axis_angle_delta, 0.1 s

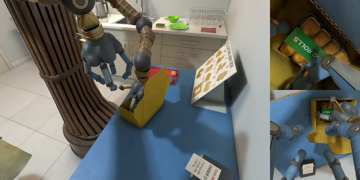R 533 -325 1099, 7 25 -97, 86 47 18, 65, tips 0 -42 179, 42 0 179, 0 42 179, -42 0 179. L 586 -155 810, 0 0 -100, -96 28 0, 0, tips 0 -35 116, 80 0 179, 0 4 141, -80 0 179. Base. Camera 802 -721 1408, -33 71 -62, 92 39 -3

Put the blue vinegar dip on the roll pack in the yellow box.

right position: 0.0 0.0 0.0; gripper: 6.5; thumb: 0.0 0.0 0.0; index: 0.0 0.0 0.0; middle: 0.0 0.0 0.0; ring: 0.0 0.0 0.0
left position: 0.0 0.0 0.5; thumb: 0.0 0.1 0.6; index: 0.0 0.0 0.0; middle: 0.0 0.6 -0.7; ring: 0.0 0.0 0.0
base: 0.0 0.0 0.0
